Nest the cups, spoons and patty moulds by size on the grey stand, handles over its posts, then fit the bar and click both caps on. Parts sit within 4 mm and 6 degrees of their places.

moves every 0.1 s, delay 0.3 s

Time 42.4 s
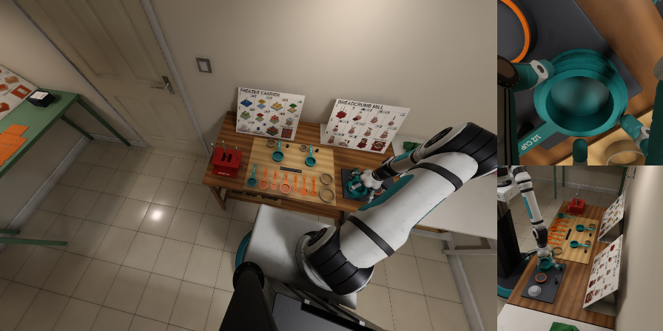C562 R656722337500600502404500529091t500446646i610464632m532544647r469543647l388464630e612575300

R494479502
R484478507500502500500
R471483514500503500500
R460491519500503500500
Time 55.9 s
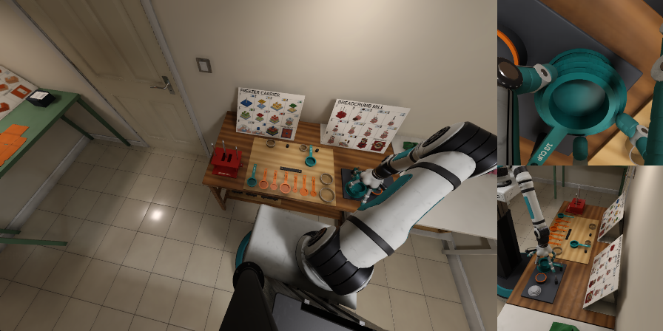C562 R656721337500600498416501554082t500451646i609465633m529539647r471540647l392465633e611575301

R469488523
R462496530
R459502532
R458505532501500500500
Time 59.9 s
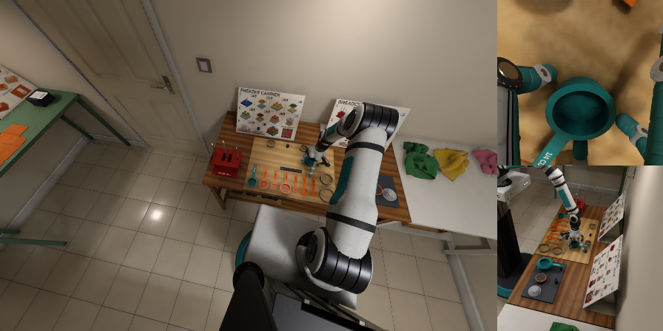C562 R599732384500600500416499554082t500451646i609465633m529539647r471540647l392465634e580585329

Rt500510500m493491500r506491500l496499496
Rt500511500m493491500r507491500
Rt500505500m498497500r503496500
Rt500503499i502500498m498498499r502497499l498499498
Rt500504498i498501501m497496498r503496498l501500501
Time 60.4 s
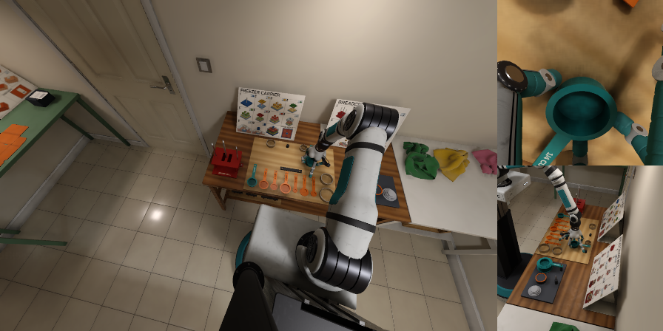C562 R599732384500600500416499554067t500459646i610464632m524533647r475534647l391464632e580585329

Ri496501503l503501503
Rt500506498i496501503m496495498r504495498l504502503
Ri498501501l504502503
Rm497495499l504501503
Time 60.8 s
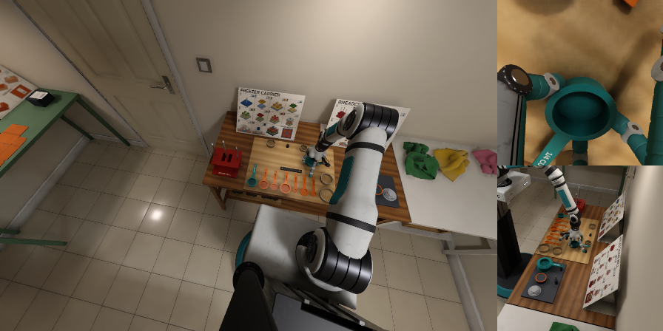C562 R599732384500600500416499554059t500463646i608465633m522530647r478531647l392465633e580585329

Ri501500499l506502504
hold
hold
Rl504501502
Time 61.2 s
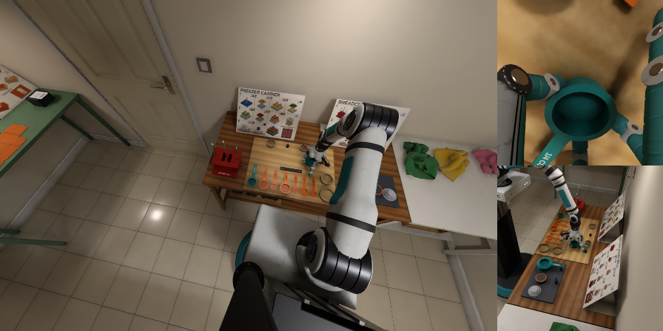C562 R599732384500600500416499554058t500463646i600468640m522530646r478530647l396467637e580585329

hold
R500495498l504501502
R502490497
R507486493
R514484488
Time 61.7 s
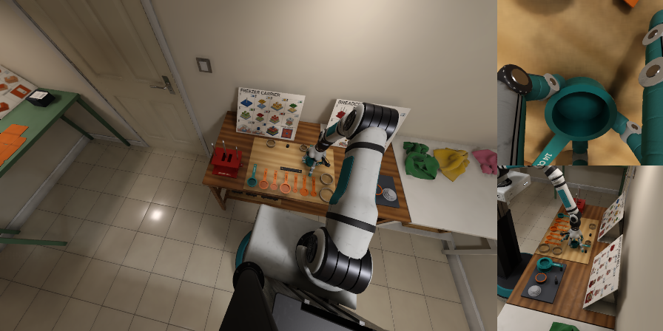C562 R599732384500600500416499554058t500463646i597469642m522530647r478530647l404469642e580585329

R524483481
R531484474
R536485470
R539486468
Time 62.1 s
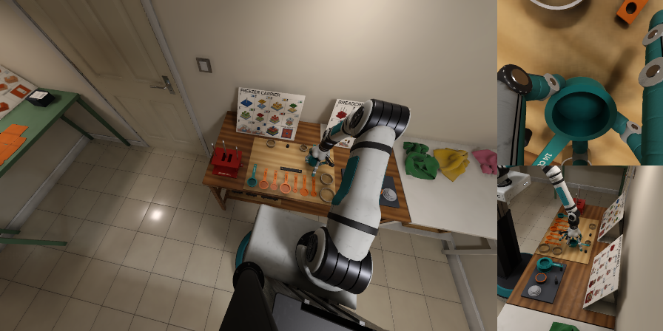C562 R603726380500600501416499554058t500463646i597469642m522530647r478530647l406469642e581581326

R541486466
R541485466
R541485467
R540485467499501499500
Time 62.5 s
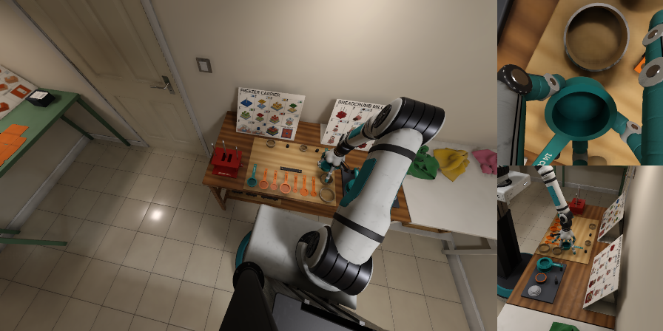C562 R619720368499600501416499554058t500463646i597469642m522530647r478530647l406469642e589574319

R540486466
R540486467
R539488468
R536493470
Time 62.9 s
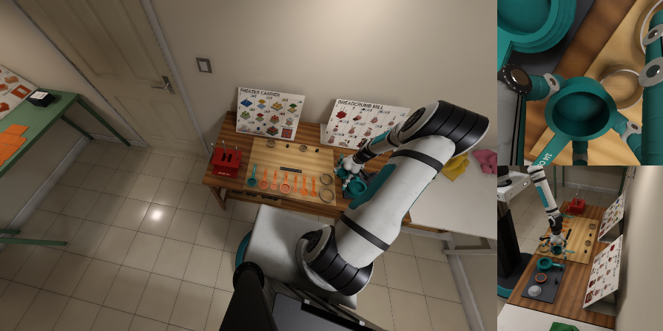C562 R636714354500600500416500555058t500463646i597469642m522530647r478530647l406469642e598568309

R529501475
R522509482
R512512490
R504511496
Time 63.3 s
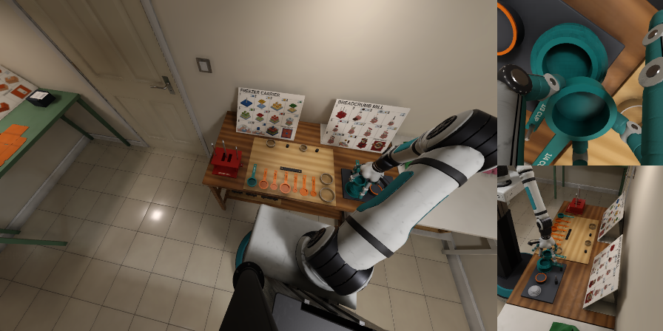C562 R652711341500600500416500555058t500463646i597469642m522530647r478530646l406469642e605566300

R499506499
R498502499
hold
hold
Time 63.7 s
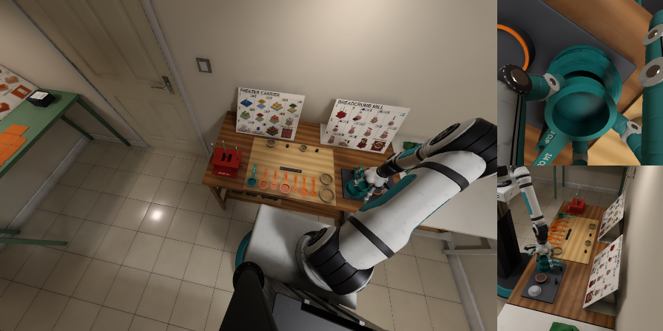C562 R657716337500600500416500555058t500463646i597469642m522530647r478530646l406469642e610570299

hold
hold
R498499500
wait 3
R500500499500499500500
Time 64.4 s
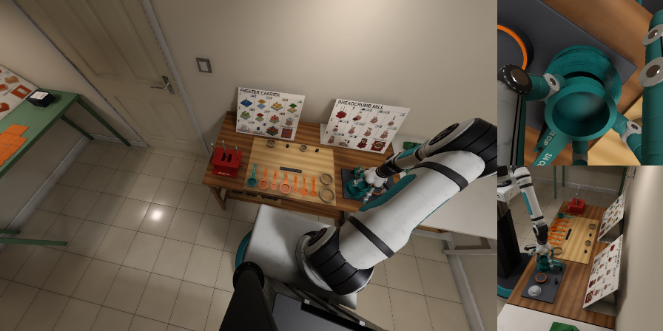C562 R656716337500600500416500555058t500463646i597469642m522530647r478530646l406469642e610571299

R500501499
R500503499500499500500
R499504499
R499504499t500505499m496496498r503496499l501500501
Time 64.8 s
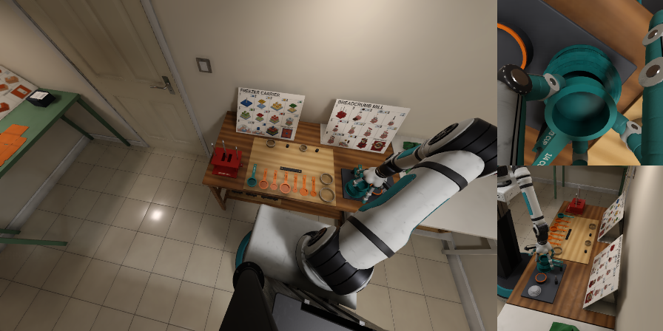C562 R656716337500600500416500554058t500463646i597469642m522530647r478530646l406469642e610571299

R499505500
R499504500
R499503499
R500502499
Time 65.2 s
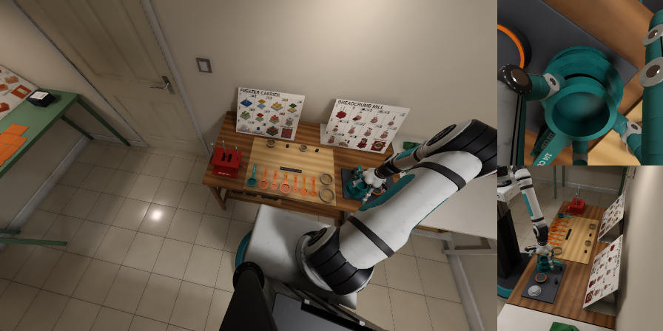C562 R656718337500600500415500553058t500463646i597469642m521530647r478530647l406469643e611572299

R499503499
hold
R499500500500501500500
hold
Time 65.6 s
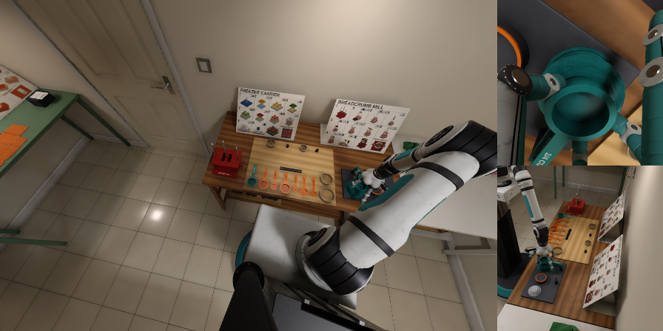C562 R656720337500600500415500553057t500463646i597469642m521530646r478530647l406469643e611573300

hold
Rt500504499i504499497m498496499r503497499
Rt500501500i501499499m499499500r501499500
R499500499t500499500i501500500m500501500r500501500
Rm500501500r499501500
Rt500499500m500501500
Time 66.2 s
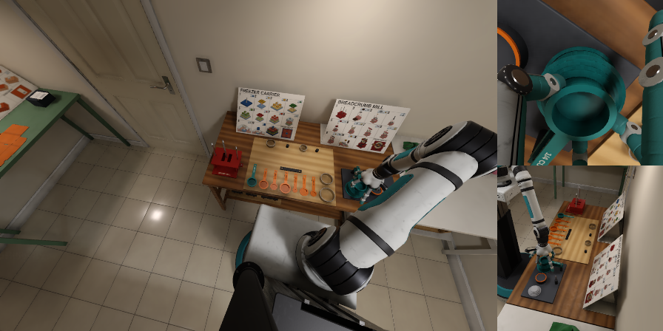C562 R656721337500600500416500554058t500463646i597469642m521530646r478530647l406469643e611574300

Rm501501500r499502500
Rt500497500m502503500r497504500l499500499
Rt500493500i506498496m504505500r495508500l493498496
Rt500490500i510496493m506508500r492511500l487496492
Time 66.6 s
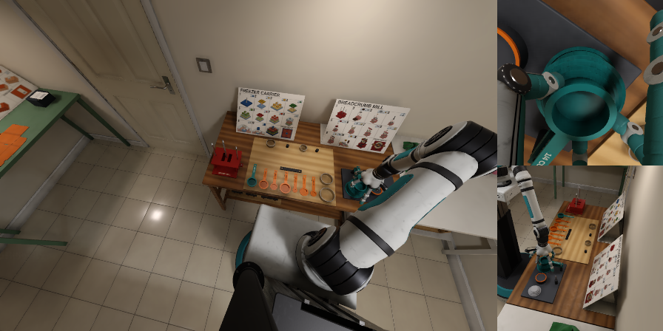C562 R656721337500600500416500554060t500461647i598469642m522531647r477530646l406469643e611574300

R500499499i511496491r495508500l487496491
Ri508497493r498503500l491497493
Rt500499500i507498494l493498494
Ri506498494l494498495
